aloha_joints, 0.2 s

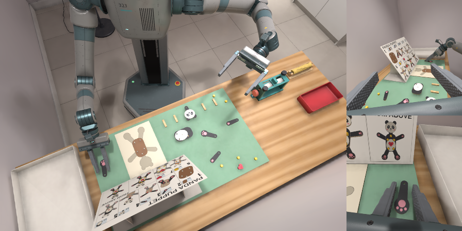R joints 29 13 -21 101 -164 75 10, 764 -146 36, 73 21 -65, 28 -96 0, 38. L joints -53 53 61 130 -49 40 -54, 421 430 280, 76 -63 -15, -64 -77 1, 128. Torso joints 680. Base. Camera 893 181 1005, -39 0 -92, -4 100 1
[-0.930, 0.932, 1.066, 2.272, -0.852, 0.696, -0.940, 1.00, 0.514, 0.225, -0.359, 1.770, -2.856, 1.306, 0.167, 0.30, 0.680, 0.000, 0.000, 0.000]

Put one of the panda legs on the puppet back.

[-0.930, 0.932, 1.066, 2.272, -0.851, 0.696, -0.940, 1.00, 0.510, 0.232, -0.370, 1.759, -2.854, 1.285, 0.174, 0.30, 0.680, 0.000, 0.000, 0.000]
